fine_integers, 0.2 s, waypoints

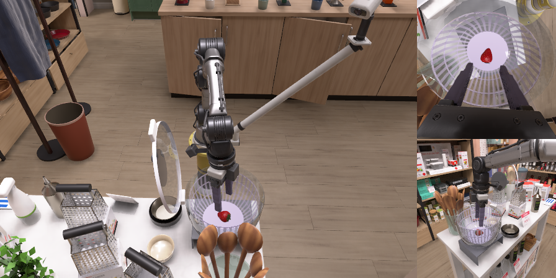R 445 36 169, 9 7 -99, -87 50 -5, 55. Camera 915 -9 828, -74 1 -68, 1 100 0
44513,3554,16889,-15176,26214,171,5456

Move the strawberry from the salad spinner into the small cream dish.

44509,3546,16089,-14688,26437,254,5056
